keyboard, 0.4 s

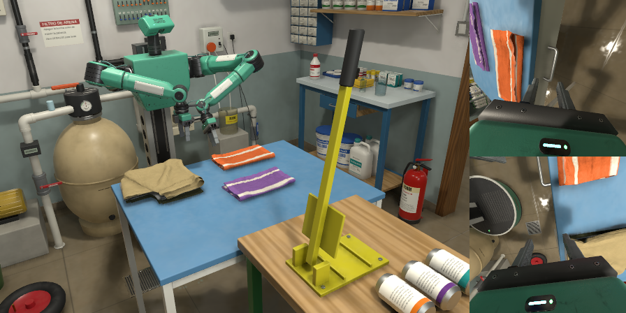R -271 630 1674, 0 100 0, 49 0 -87, 62. L -139 730 1820, 29 80 -52, -38 59 71, 38. Base. Camera 1586, -2 41 91, 100 5 0

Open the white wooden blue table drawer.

L> d3 f58 s7 k12 l6 x3
